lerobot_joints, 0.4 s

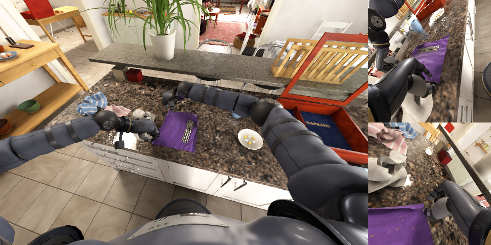R joints 72 18 -83 75 55 -47 27, 649 30 36, 8 6 -100, 79 61 10, 13, tips 15 27 124, 15 66 125, 6 43 74, -10 40 66, -22 39 60. L joints 66 57 -85 116 83 -41 -18, 448 114 29, 3 -9 -100, -32 94 -10, 13, tips 15 -27 124, 15 -67 125, 7 -43 74, -10 -41 66, -22 -39 59. Torso joints 751. Base. Head -6 52. Camera 126 -7 546, 62 -6 -78, -10 -100 0
{"right_j1.pos": 72.0, "right_j2.pos": 17.6, "right_j3.pos": -83.4, "right_j4.pos": 75.1, "right_j5.pos": 55.4, "right_j6.pos": -46.9, "right_j7.pos": 27.0, "right_grip.pos": 13, "right_thumb_x.pos": 15.0, "right_thumb_y.pos": 27.3, "right_thumb_z.pos": 124.2, "right_index_x.pos": 15.1, "right_index_y.pos": 66.5, "right_index_z.pos": 125.4, "right_middle_x.pos": 6.5, "right_middle_y.pos": 43.3, "right_middle_z.pos": 74.2, "right_ring_x.pos": -9.6, "right_ring_y.pos": 40.1, "right_ring_z.pos": 65.7, "right_little_x.pos": -21.7, "right_little_y.pos": 39.4, "right_little_z.pos": 59.5, "left_j1.pos": 66.0, "left_j2.pos": 56.6, "left_j3.pos": -85.1, "left_j4.pos": 115.7, "left_j5.pos": 83.4, "left_j6.pos": -40.8, "left_j7.pos": -17.5, "left_grip.pos": 13, "left_thumb_x.pos": 14.9, "left_thumb_y.pos": -27.2, "left_thumb_z.pos": 124.2, "left_index_x.pos": 15.1, "left_index_y.pos": -66.5, "left_index_z.pos": 125.3, "left_middle_x.pos": 6.7, "left_middle_y.pos": -43.3, "left_middle_z.pos": 73.9, "left_ring_x.pos": -9.7, "left_ring_y.pos": -40.7, "left_ring_z.pos": 65.6, "left_little_x.pos": -21.5, "left_little_y.pos": -38.9, "left_little_z.pos": 59.3, "t1.pos": 750.8, "forward.pos": 0.0, "left.pos": 0.0, "turn_left.pos": 0.0, "pan.pos": -5.7, "tilt.pos": 51.7}

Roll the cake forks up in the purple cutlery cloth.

{"right_j1.pos": 75.1, "right_j2.pos": 24.7, "right_j3.pos": -82.0, "right_j4.pos": 84.9, "right_j5.pos": 57.0, "right_j6.pos": -53.2, "right_j7.pos": 30.1, "right_grip.pos": 13, "right_thumb_x.pos": 15.0, "right_thumb_y.pos": 27.3, "right_thumb_z.pos": 124.2, "right_index_x.pos": 15.1, "right_index_y.pos": 66.1, "right_index_z.pos": 125.4, "right_middle_x.pos": 6.4, "right_middle_y.pos": 43.6, "right_middle_z.pos": 73.9, "right_ring_x.pos": -9.6, "right_ring_y.pos": 40.1, "right_ring_z.pos": 65.8, "right_little_x.pos": -21.4, "right_little_y.pos": 39.4, "right_little_z.pos": 59.0, "left_j1.pos": 70.8, "left_j2.pos": 57.0, "left_j3.pos": -84.6, "left_j4.pos": 118.5, "left_j5.pos": 85.3, "left_j6.pos": -44.0, "left_j7.pos": -14.0, "left_grip.pos": 13, "left_thumb_x.pos": 15.0, "left_thumb_y.pos": -26.9, "left_thumb_z.pos": 124.1, "left_index_x.pos": 15.0, "left_index_y.pos": -66.6, "left_index_z.pos": 125.2, "left_middle_x.pos": 6.6, "left_middle_y.pos": -43.4, "left_middle_z.pos": 74.1, "left_ring_x.pos": -9.8, "left_ring_y.pos": -40.8, "left_ring_z.pos": 65.8, "left_little_x.pos": -21.1, "left_little_y.pos": -39.0, "left_little_z.pos": 59.0, "t1.pos": 750.7, "forward.pos": 0.0, "left.pos": 0.0, "turn_left.pos": 0.0, "pan.pos": -5.7, "tilt.pos": 51.7}
